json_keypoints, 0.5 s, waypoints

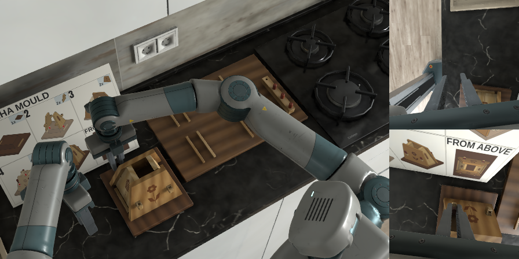R 651 149 106, 0 0 -100, -17 -99 0, 11. L 508 332 206, -24 1 -97, 97 0 -24, 33. Base. Camera -41 471 1430, 40 -36 -84, -66 -75 1
{"right": {"points": [651.0, 148.9, 226.0, 653.5, 164.1, 106.0, 648.2, 133.3, 106.1]}, "left": {"points": [537.2, 331.2, 322.7, 533.9, 331.9, 199.9, 482.6, 332.0, 212.6]}, "base": [0.0, 0.0, 0.000]}

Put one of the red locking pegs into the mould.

{"right": {"points": [650.9, 149.0, 218.0, 652.6, 158.9, 98.0, 649.2, 139.2, 98.0]}, "left": {"points": [537.1, 331.0, 322.8, 533.8, 331.8, 199.9, 482.5, 331.8, 212.7]}, "base": [0.0, 0.1, 0.000]}
